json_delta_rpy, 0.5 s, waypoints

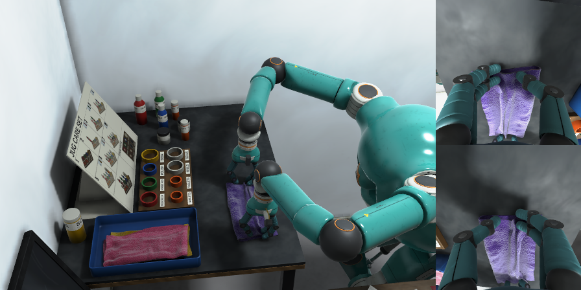R 527 -118 23, 9 1 -100, -100 -2 -10, 26, tips 0 -22 146, 12 21 147, -12 21 146. L 514 117 23, 10 0 -99, 99 2 10, 26, tips 0 22 145, 12 -21 147, -12 -21 147. Base. Camera 692 1071 1110, -6 -79 -61, -100 9 -3

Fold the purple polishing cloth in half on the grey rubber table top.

{"right": {"position": {"x": -6.7, "y": -2.5, "z": -1.9}, "thumb": {"thumb_x": 0.0, "thumb_y": 0.0, "thumb_z": 0.1}, "index": {"index_x": 0.0, "index_y": 0.3, "index_z": 0.0}, "middle": {"middle_x": 0.0, "middle_y": 0.2, "middle_z": 0.5}}, "left": {"position": {"x": -4.5, "y": 2.8, "z": -2.4}, "grip": 0.21, "thumb": {"thumb_x": 0.0, "thumb_y": 0.6, "thumb_z": -0.2}, "index": {"index_x": 0.0, "index_y": 0.1, "index_z": 0.1}, "middle": {"middle_x": 0.0, "middle_y": 0.6, "middle_z": 0.0}}, "base": {"forward": 0.2, "left": 0.0, "turn_left": 0.0}}
